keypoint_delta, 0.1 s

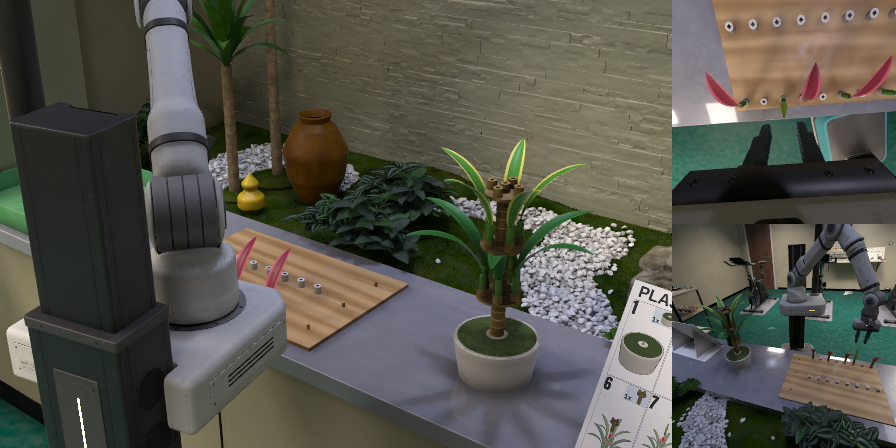R -346 810 1861, 0 100 -1, 78 -1 -62, 32. Base. Camera 999, -1 41 91, 100 2 0

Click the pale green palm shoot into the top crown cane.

R500518500 B500500500
